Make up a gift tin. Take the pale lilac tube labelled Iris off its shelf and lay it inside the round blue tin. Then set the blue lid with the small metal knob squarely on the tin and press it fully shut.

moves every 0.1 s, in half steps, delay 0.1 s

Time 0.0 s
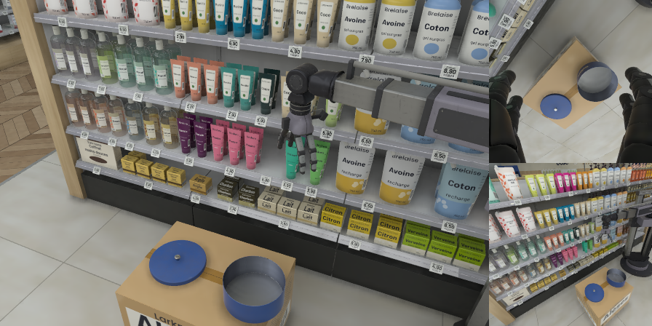C533 R537663498500600500536500407126t518426647i518574647m482574647r482426647e557601483

hold
R484500503501506508500t500506500i500494500m500494500r500506500
R460498505503514520500t500512500i500489500m500489500r500511500
R433494507501524534500t500511500i500489500m500489500r500511500
R415486510501532542500t500509499i500490499m500490499r500510499
R407478511500538548500t500506500i500489500m500489500r500511500
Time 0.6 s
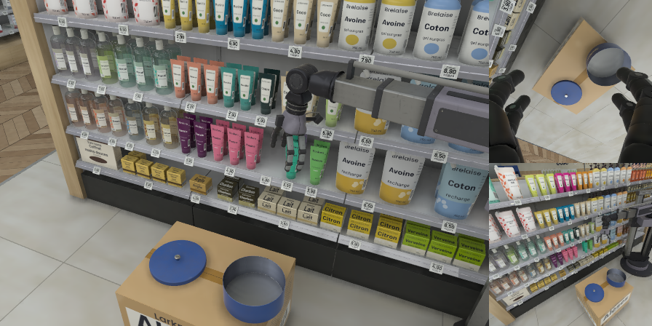C533 R527662499484599502523506403108t518438647i518562647m482562647r482438647e557601483

R407470511496538550500t500505500i500489500m500489500r500511500
R409462511494538552500t500505500i500488500m500488500r500512500
R417456514492538550500t500507500i500489500m500489500r500511500
R421450514488538549500t500508500i500489500m500489500r500511500
R425444515484538549500t500508500i500495500m500495500r500505500
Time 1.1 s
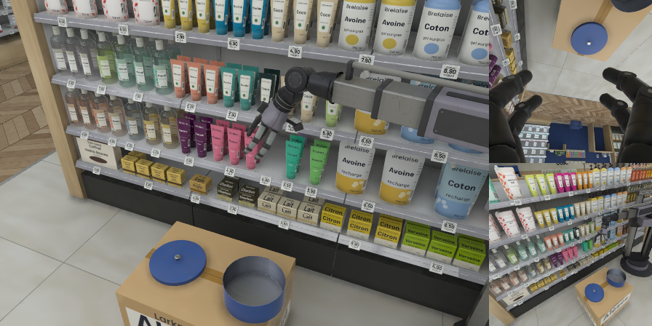C533 R503653502447584510487504401081t518448647i518545647m482545647r482455647e556601482

R429440515482538549500t500509500i500495500m500495500r500505500
R437436515482536549500t500509500
R445434518480534549500t500501500i500492499m500492499r500508499
R450434520479534547500t500511498i500479496m500479496r500521496
R456432521477532546500t500503500i500497500m500497500r500503500
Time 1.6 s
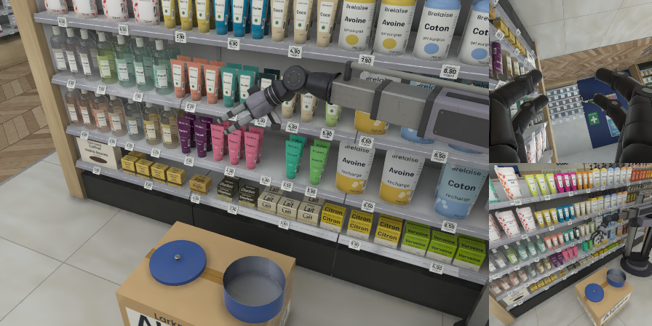C533 R485637507421558520460476412062t518458647i518536646m482536646r482464646e555601480

R462432521477532546500t500501500i500507501m500507501r500493501
R468430526474532548500
R474432526475530546500
R482432529475528546500
R486432531472528548500
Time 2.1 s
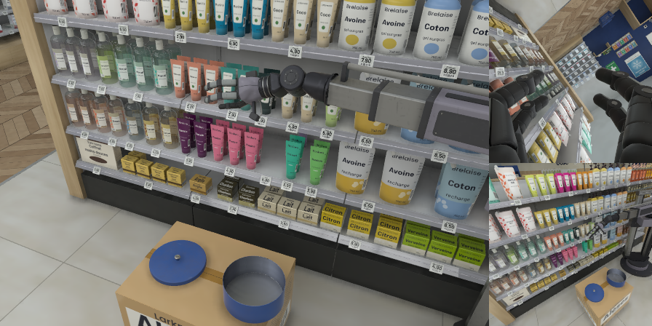C533 R476619513410529534455440434061t518461646i518538647m482538647r482462647e552601479

R494438532472528548500
R498438532470528548500
R504442532472526548500
R507448535473526546500
R513452535470526548500
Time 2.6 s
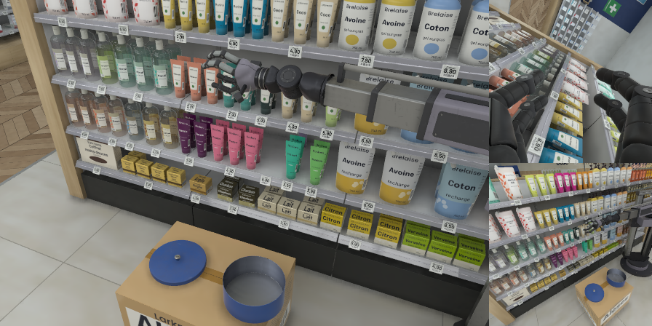C533 R476603523414503551474411463062t518461646i518539647m482539647r482461647e550601477

R518454533470526550500
R524458534472524548500
R527464536472524548500
R532470534472524550500
R536474535472526550500
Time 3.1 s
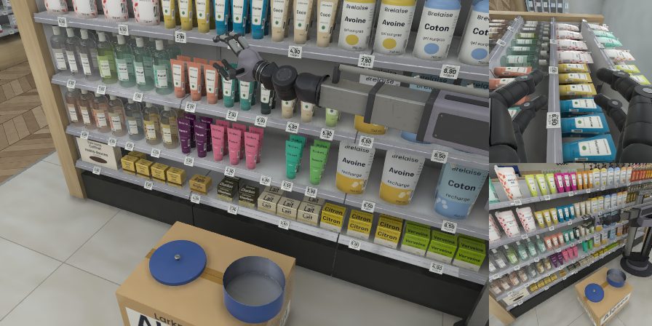C533 R482592532430486570510401490062t518461646i518539647m482539647r482461647e547601476

R542480535474526550500
R544486533474526550500
R546492529474526550500
R548498528476526548500
R552504528476528548500
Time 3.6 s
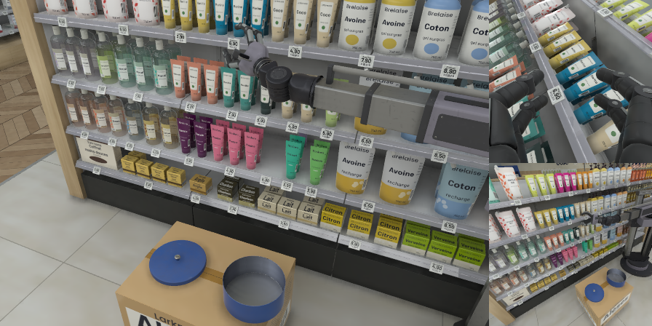C533 R494589541456480587552415506062t518461646i518539647m482539647r482461647e543601475

R554510526478530551500
R557516520478530551500
R557520516480530551500
R559526512480532549500
R558530508483534547500
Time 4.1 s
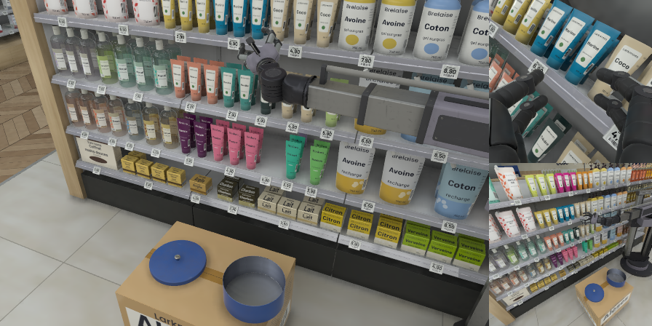C533 R511593548492487599587451501062t518461646i518539647m482539647r482461647e538601475

R558534502485536547500
R560540496485538547500
R559544490487540545500
R557544484487542543500
R551542482489540539500
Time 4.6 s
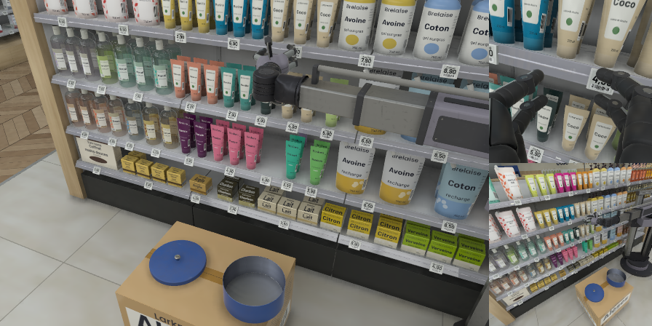C533 R525602547523502597596484477062t518461646i518539647m482539647r482461647e534601475

R541536483492532529500
R525522488495520518500
R510510495497510508500
hold
hold
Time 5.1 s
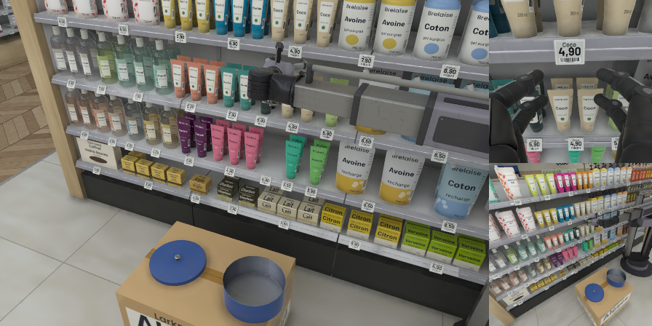C533 R533609543541512590591500459062t518461646i518539647m482539647r482461647e530601476

hold
R500502500
R500508500e500508500
R500518500e500518500
R500528500e500530500
R500536500e500538500
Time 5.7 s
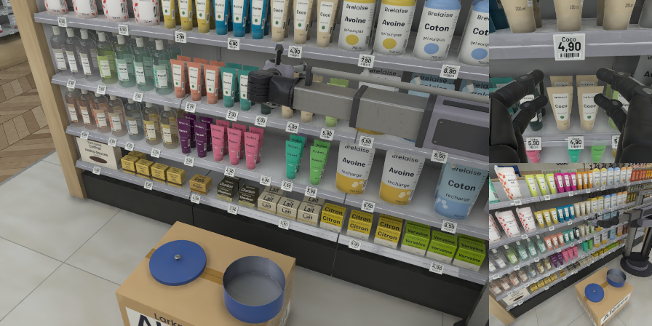C533 R533611543541512590591500459062t518461646i518539647m482539647r482461647e530603476

R500544500e500542500
R498552500e500546500
R500560500e500548502
R500558500e500546500
R500556500e500546500
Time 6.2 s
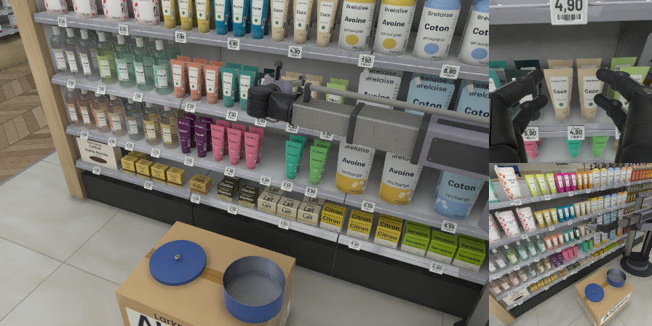C533 R533623543541514590591500459062t518461646i518539647m482539647r482461647e530614476

R500550500e500546500
R500552500e500546500
R500552500e500546500
R500552500e500546500
R500552500e500546500
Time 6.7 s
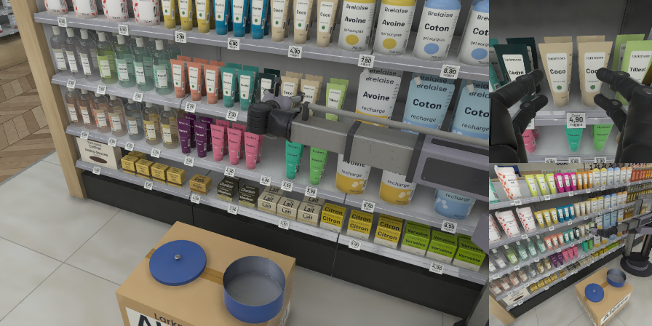C533 R533636543541514590591500459062t518461646i518539647m482539647r482461647e530626476

R500552500e500546500
R500552500e500546500
R500552500e500546500
R500552500e500548500
R500550500e500546500
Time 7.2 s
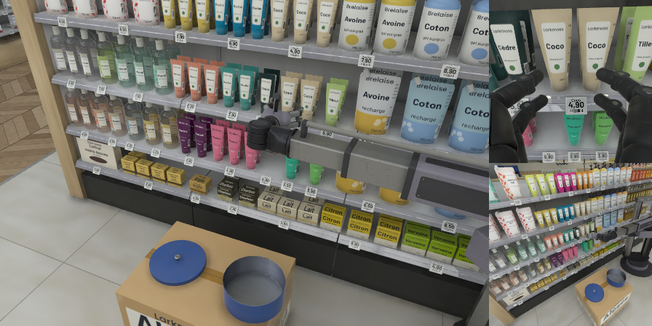C533 R533648543541514590591500459062t518461646i518539647m482539647r482461647e530639476

R500550500e500546500
R500554500e500548500
R500552500e500546500
R500552500e500548500
R500552500e500546500
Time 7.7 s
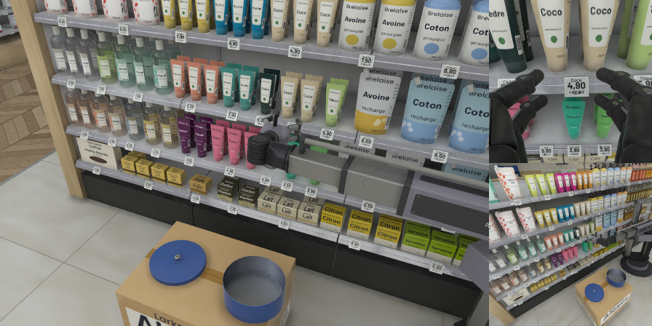C533 R533661543541514590591500459062t518461646i518539647m482539647r482461647e530651476

R500552500e500546500
R500552500e500546500
R500552500e500548500
R500548500e500546500
R500542500e500546500
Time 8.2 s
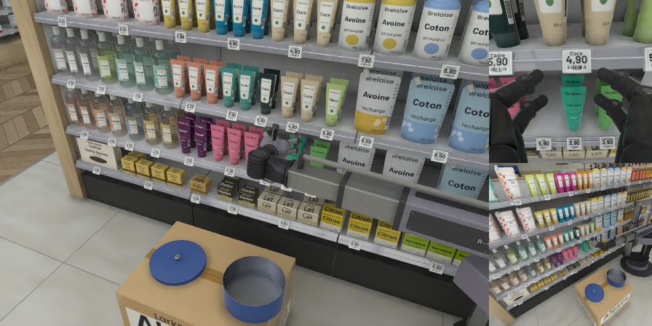C533 R533673543541514590591500459062t518461646i518539647m482539647r482461647e530664476

R500534500e500540500
R500522500e500524500
R500510500e500512500
hold
hold
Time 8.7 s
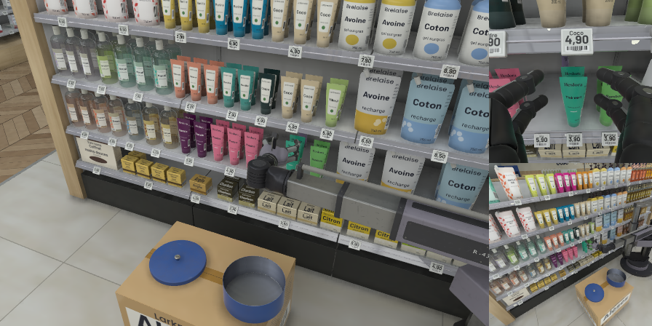C533 R533680543541512590591500459062t518461646i518539647m482539647r482461647e530672476

hold
R500504500
R500512500e500512500
R500526500e500528500
R500540500e500540500
R500552500e500546500
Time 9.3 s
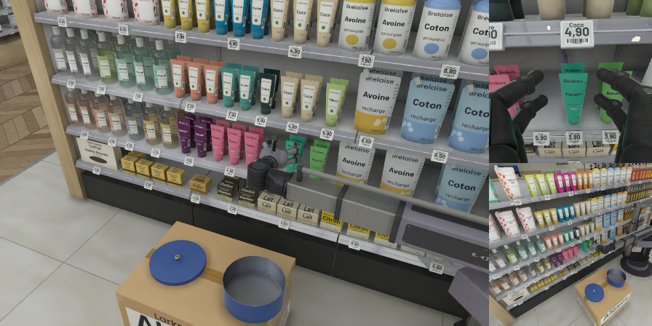C533 R533683543541512590591500459062t518461646i518539647m482539647r482461647e530674476

R500558500e500548502
R500558500e500548502
R500554500e500546500
R500552500e500546500
R500550500e500546500
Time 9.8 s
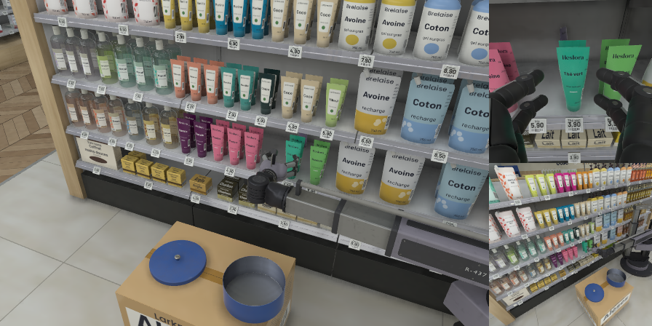C533 R533696543541514590591500459062t518461646i518539647m482539647r482461647e530687476

R500552500e500546500
R500554500e500548500
R500550500e500546500
R500550500e500546500
R500552500e500546500
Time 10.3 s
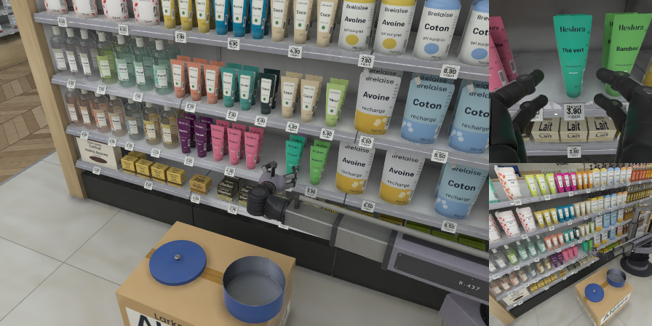C533 R533709543541514590591500459062t518461646i518539647m482539647r482461647e530699476

R500546500e500546500
R500534500e500542500
R500520500e500524500
hold
hold
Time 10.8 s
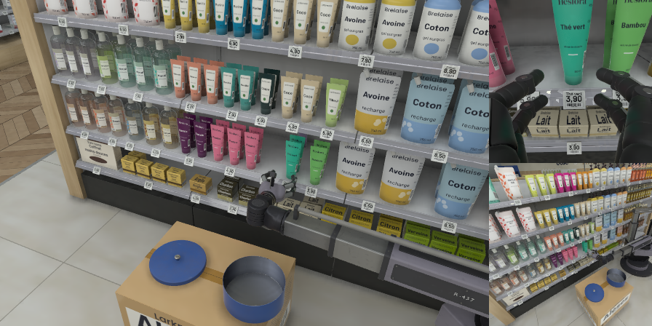C533 R533717543541512590591500459062t518461646i518539647m482539647r482461647e530710476

hold
R504500494
R509500491
R507500490
R502500496
hold
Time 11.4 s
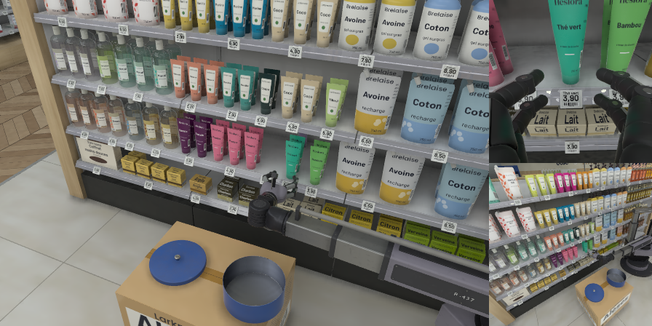C533 R535717542541512590591500459062t518461646i518539647m482539647r482461647e531710475

hold
R500502500
R500508500e502508500
R500512500e502514500
R500510500e502512500
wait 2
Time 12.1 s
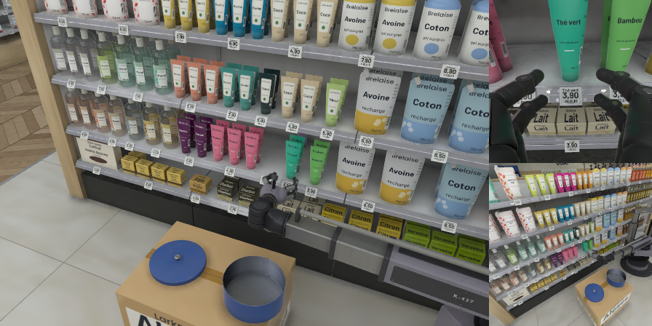C533 R534719542541512590591500459062t518461646i518539647m482539647r482461647e531711475

R509500517
R516500533
R522500550
R524500556
R528500556
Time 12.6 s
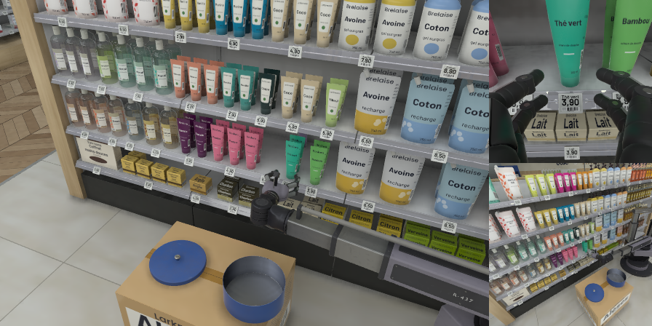C533 R537719548541512590591500459062t518461646i518539647m482539647r482461647e533711480

R524500552
R521500546
R519500542
R516498533
R512498525
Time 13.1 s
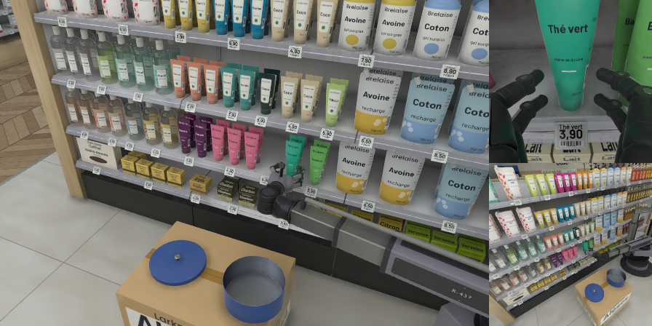C533 R543719561541512590591500458062t518461646i518539647m482539647r482461647e538711491

R505500512
hold
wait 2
Rt500506500i500494500m500494500r500506500
Rt500511500i500489500m500489500r500511500
Rt500512500i500488500m500488500r500512500
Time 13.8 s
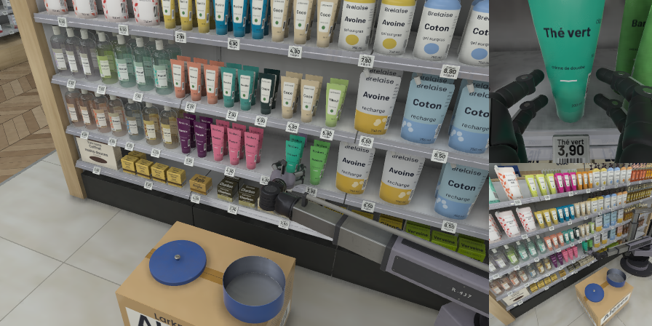C533 R544719564541512590591500459060t518462646i518538647m482538647r482462647e539711494

Rt500503499i500496499m500496499r500504499
Rt500507498i500489497m500489497r500511497
Rt500515495i500477492m500480493r500520493
Rt500520494i500471490m500474491r500527491
Ri500473491
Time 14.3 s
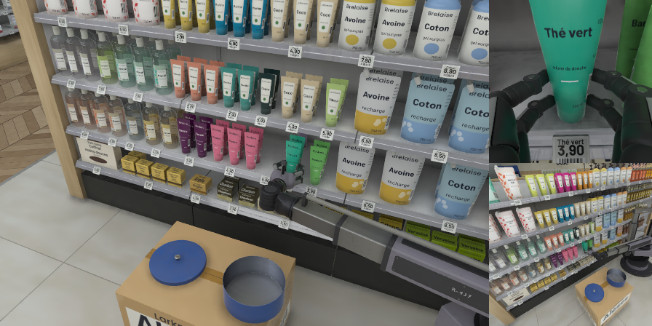C533 R545719564541512590591500459042t518471646i518529646m482527645r482473646e539711494

Rr500525491
Rt500518494
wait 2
R498488498506498498500
R497478492510498495500
R488480473
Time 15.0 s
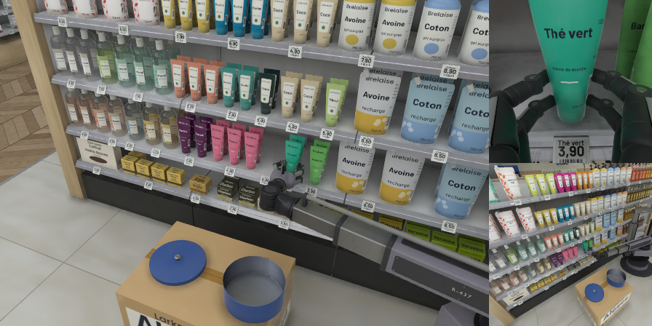C533 R544717564540510591591500459040t518472646i518528646m482526645r482474645e540711493

R477490452504500498500
R469494434
R466498423
R456500419
R450500420500498500500
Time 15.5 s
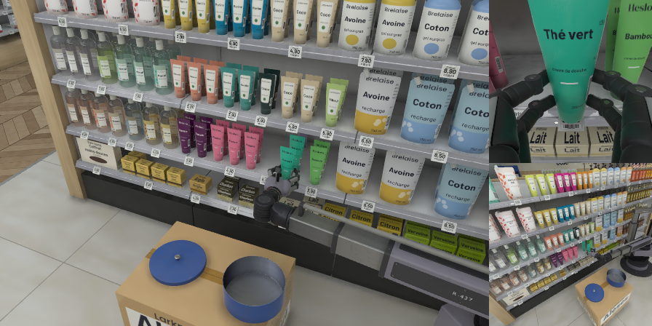C533 R538715549540507591591500459039t518472645i518528646m482526645r482474645e535711482

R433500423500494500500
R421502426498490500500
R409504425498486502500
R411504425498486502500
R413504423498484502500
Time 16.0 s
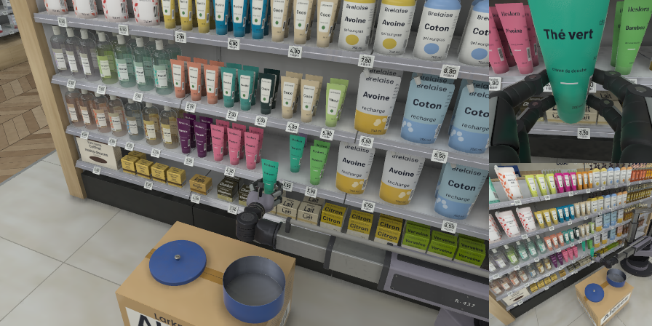C533 R518716529533508594594501467039t518472645i518528646m482526645r482474645e522711463

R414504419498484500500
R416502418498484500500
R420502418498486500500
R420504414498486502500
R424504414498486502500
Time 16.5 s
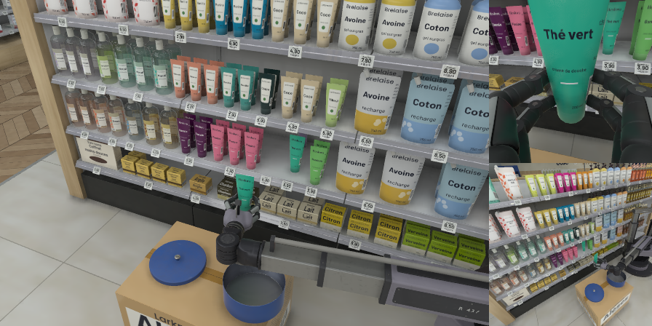C533 R497717508520509597598500480039t518472645i518528646m482526645r482474645e509711443

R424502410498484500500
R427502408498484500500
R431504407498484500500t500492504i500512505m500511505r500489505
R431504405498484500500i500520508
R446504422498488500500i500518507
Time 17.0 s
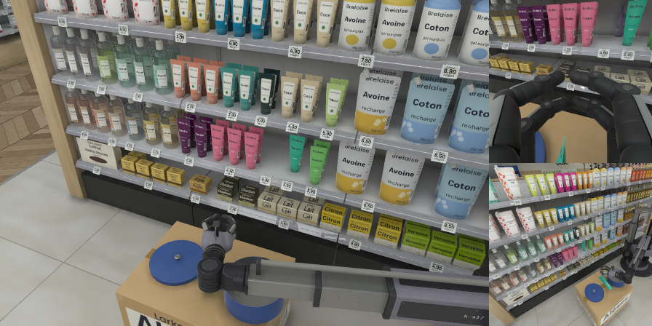C533 R477718484507510599600500493015t518482644i518513643m482514643r482486643e499711422

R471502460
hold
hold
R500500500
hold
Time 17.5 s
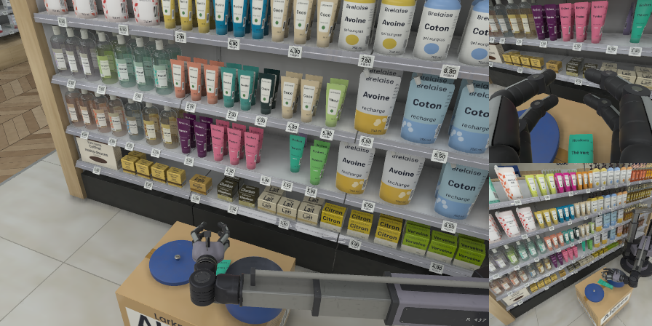C533 R472718476503511599600500497033t518476646i518525647m482525647r482476646e495711413

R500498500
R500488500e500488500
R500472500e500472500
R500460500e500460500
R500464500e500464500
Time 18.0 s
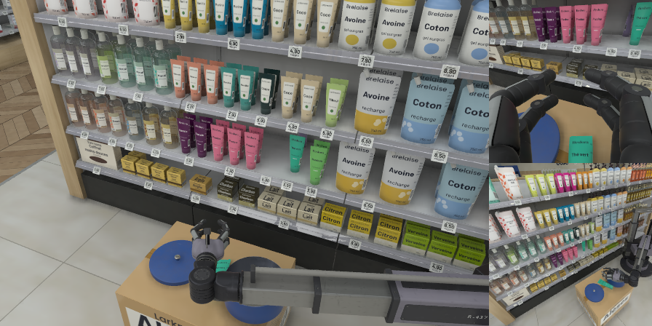C533 R472713476503511599600500497033t518476646i518525647m482525647r482476646e495707413

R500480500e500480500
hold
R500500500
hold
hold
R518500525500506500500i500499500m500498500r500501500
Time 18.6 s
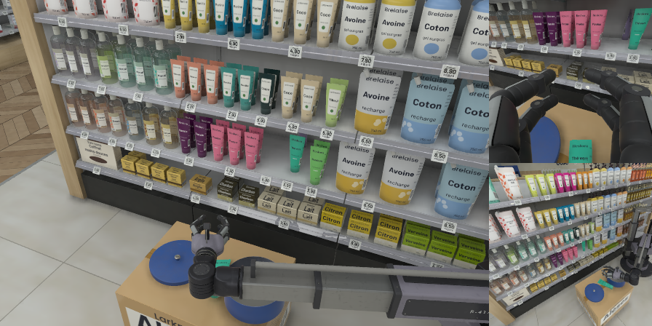C533 R472711476503511599600500497033t518476646i518525647m482525647r482476646e495704413

R536500553500514500500t500506500i500495500m500495500r500505500
R556500578500520500500t500509500m500495500
R566502589500522500500t500504500i500495500m500495500r500505500
R573502592498524500500t500504500i500495500m500494500r500505500
R577502592500524500500i500495500r500505500
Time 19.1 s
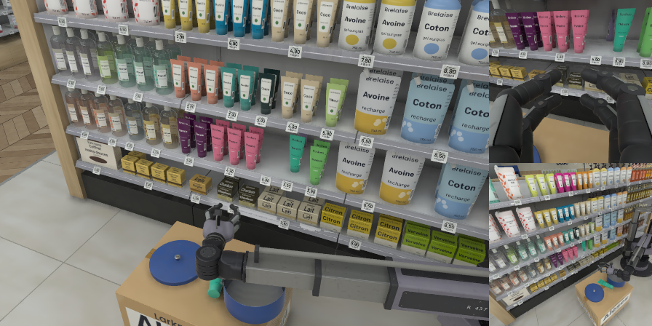C533 R484711493517511598599500483022t518482646i518520647m482519647r482481647e498704426

R577500592500524500500t500505499i500493498m500493498r500506498
R578500590500524500500t500501500i500498500m500498500r500502500
R580502588500524500500t500504499i500493498m500493498r500506498
R584502586500522500500t500499501i500501501m500502501r500499501
R586502585500522500500
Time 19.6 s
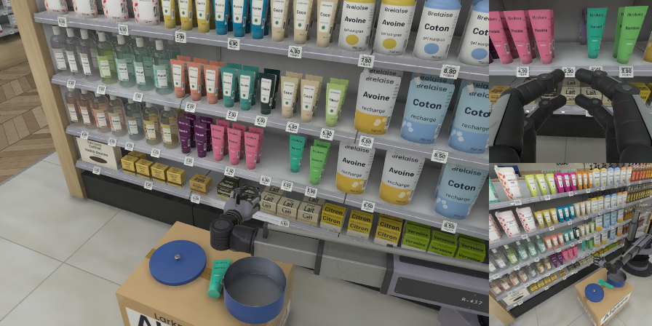C533 R505711516537512592593500462009t518487646i518512646m482512646r482488645e505704449

R586500583500522500500
R586500581500522500500
R586500579500522500500
R574500564500518500500
R555500546500514500500
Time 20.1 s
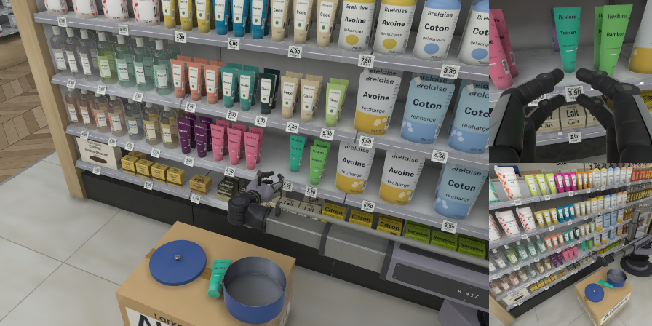C533 R527711537554512583584500446014t518485647i518515647m482515647r482485646e516704472

R532500526
hold
hold
hold
hold
R496500522
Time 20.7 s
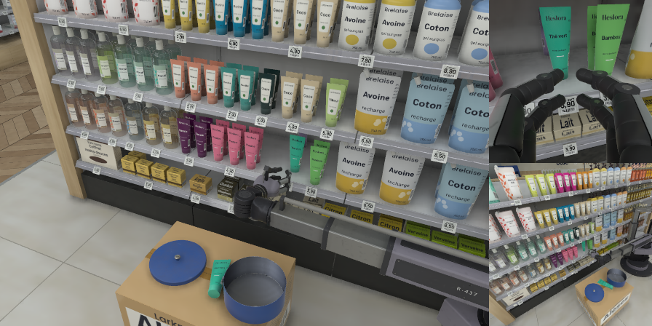C533 R533711541558512581581500442014t518485647i518515647m482515647r482485646e520704480

R495500546500496500500
R493500570500494500500
R492500578500494500500
R492500586500494500500
R496500586500492500500
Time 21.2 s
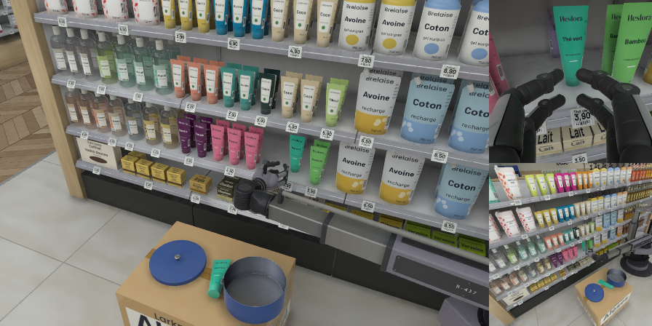C533 R531711554555512582583500444014t518485647i518515647m482515647r482485646e519704490

R498500586
R500500582500494500500
R504500579
R508500577500496500500
R511500571
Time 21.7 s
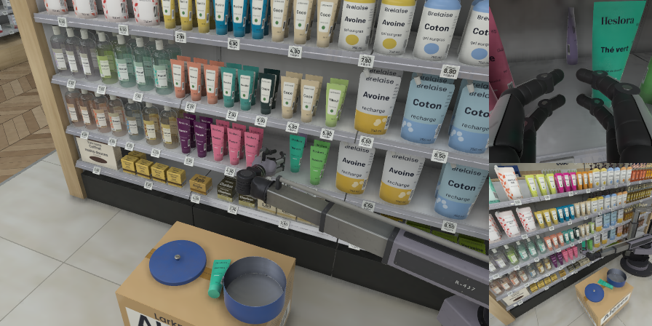C533 R531711575551512585586500448014t518485647i518515647m482515647r482485646e520704508

R513500563
R518500557
R520500554
R522500552500500500500
R526500550500502500500
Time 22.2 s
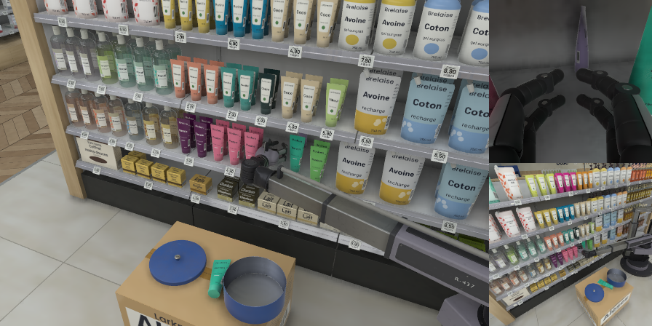C533 R534712592550512585586500449014t518485647i518515647m482515647r482485646e523704523

R531500548500504500500
R533498547500504500500
R537500545500506500500
R539500543500506500500
R541500539500506500500
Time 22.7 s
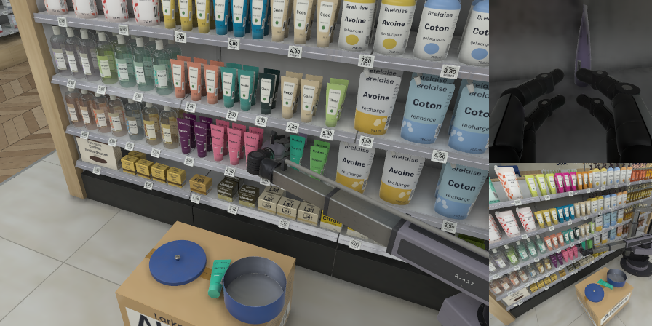C533 R542711604553512584584500446014t518485647i518515647m482515647r482485646e528704536

R539498537500506500500
R534500531
R526500522500502500500
R515500511500502500500
hold
